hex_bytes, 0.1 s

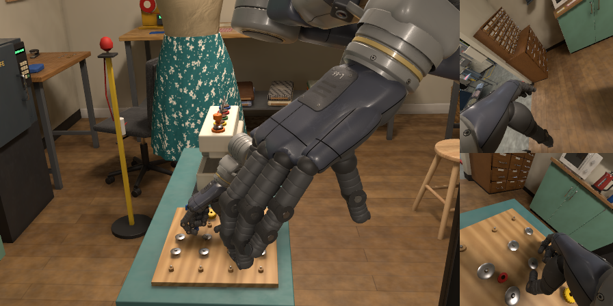R -85 635 978, 2 99 -13, -99 0 -16, 24, tips 16 19 107, 16 74 108, 7 44 74, -10 40 65, -21 39 59. L 51 210 336, 0 100 0, 95 0 31, 96, tips 15 12 123, 21 -106 124, 4 -106 125, -13 -107 122, -28 -104 102. Base. Camera 661, -2 39 92, 100 4 0

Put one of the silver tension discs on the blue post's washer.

7FE7F4833800800800CFC800800800800800800800800800800800800800800800800800800800800800000800800800800800800800800800800800800800800800800800800
